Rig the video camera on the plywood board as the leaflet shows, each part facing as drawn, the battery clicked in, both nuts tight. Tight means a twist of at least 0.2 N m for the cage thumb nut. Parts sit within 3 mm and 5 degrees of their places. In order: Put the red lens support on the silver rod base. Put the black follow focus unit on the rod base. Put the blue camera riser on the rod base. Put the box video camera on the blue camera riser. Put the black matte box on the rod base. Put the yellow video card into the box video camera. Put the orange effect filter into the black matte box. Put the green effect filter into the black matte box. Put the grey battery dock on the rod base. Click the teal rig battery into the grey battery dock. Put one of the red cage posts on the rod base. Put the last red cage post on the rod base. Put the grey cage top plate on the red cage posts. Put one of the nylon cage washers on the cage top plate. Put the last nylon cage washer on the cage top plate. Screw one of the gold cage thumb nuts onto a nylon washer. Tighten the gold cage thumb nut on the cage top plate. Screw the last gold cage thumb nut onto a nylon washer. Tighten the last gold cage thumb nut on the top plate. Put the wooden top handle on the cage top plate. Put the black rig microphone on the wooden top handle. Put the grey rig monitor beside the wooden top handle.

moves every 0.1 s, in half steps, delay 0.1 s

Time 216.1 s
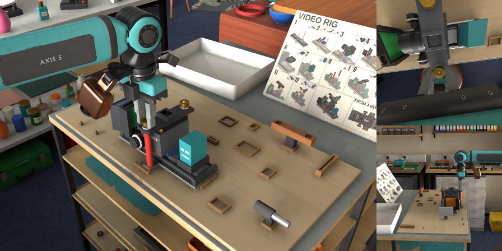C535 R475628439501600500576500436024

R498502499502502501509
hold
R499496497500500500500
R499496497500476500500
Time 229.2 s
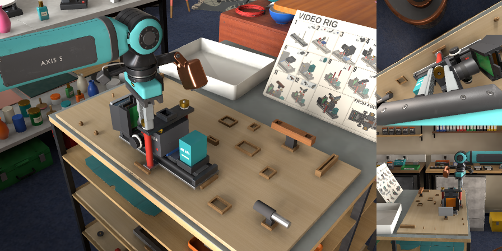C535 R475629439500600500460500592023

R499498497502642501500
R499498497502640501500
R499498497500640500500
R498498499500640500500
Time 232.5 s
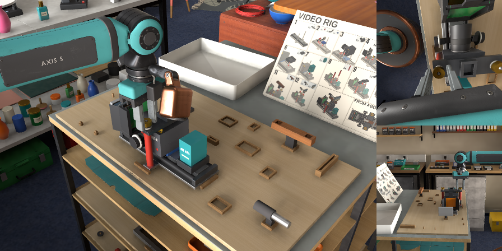C535 R475629439500600500553500585033

R498498499501358498500
R498498499501358498500
R498498499501358498500
R499496497501358498500
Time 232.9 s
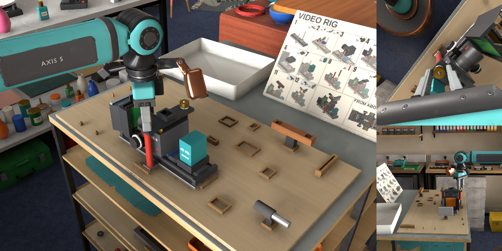C535 R475629439500600500477500597033

R499498497500358500500
R498498499500360500500
R498498499500360500500
R498498499500360500500
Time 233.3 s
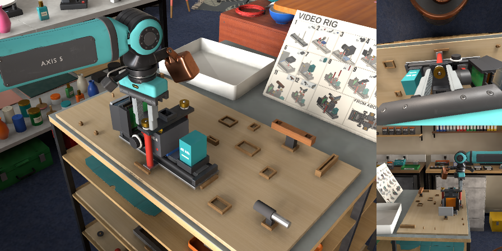C535 R475629439500600500415500552033

R499498497500358500500
R499498497500358500500
R498498499500358500500
R498498499500358500500
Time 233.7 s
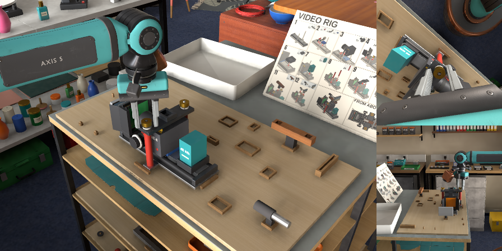C535 R475629439500600500403500477033

R498498499500382500500
R498498499500424500500
hold
hold
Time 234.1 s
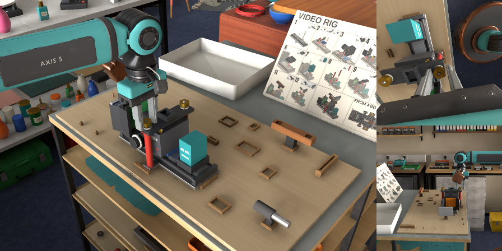C535 R475629439501600500433501425033

R499498497500498500467
hold
hold
hold
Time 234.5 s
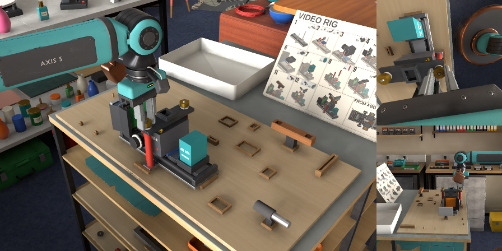C535 R475629439500600500435500424023

R498498499500524500500
R498498499500566500500
R498498499502606501500
R498498499502630501500
R499498497502638501500
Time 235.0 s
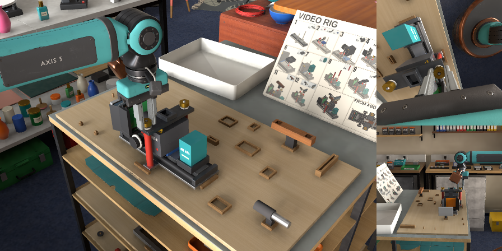C535 R475629439500600500417500444023

R499498497502640501500
R499498497502642501500
R499498497502642501500
R498498499500642500500
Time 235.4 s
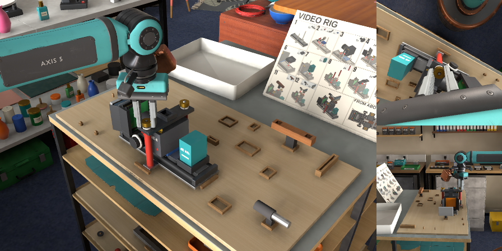C535 R475629439500600500401500517023

R498498499500642500500
R498498499500642500500
R498498499502642501500
R499498497502642501500
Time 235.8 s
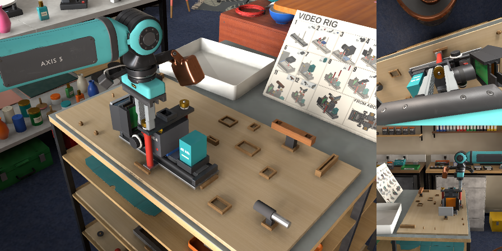C535 R475629439500600500451500587023

R499498497502642501500
R499498497502642501500
R498498499502640501500
R498498499502640501500
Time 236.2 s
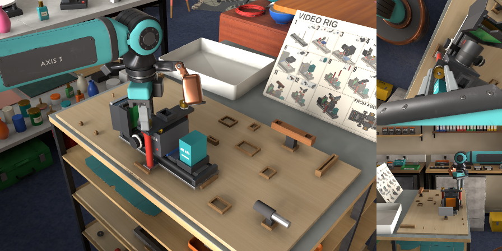C535 R475629439500600500518500598023

R498498499502642501500
R498498499502642501500
R498498499502642501500
R499498497502642501500
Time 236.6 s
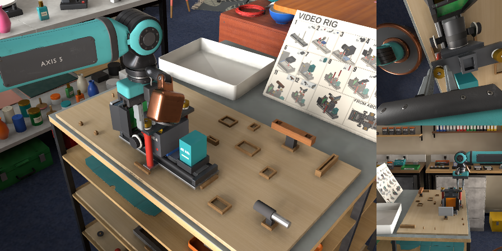C535 R475629439500600500587500549023

R499498497502642501500
R499498497502642501500
R498498499502642501500
R498498499502618501500
